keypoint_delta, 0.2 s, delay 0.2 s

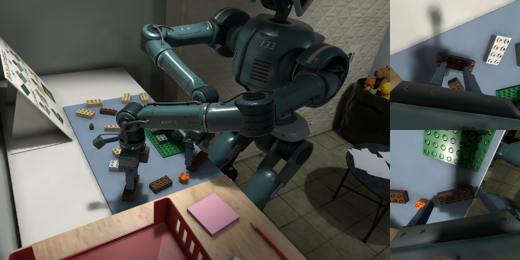R 74 606 780, -1 100 1, 50 0 87, 107. L -116 606 632, 0 100 -1, 4 1 100, 40. Base. Camera 659, 6 55 83, 99 -11 0

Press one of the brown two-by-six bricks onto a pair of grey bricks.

R500515501500500501502500499 L500500500
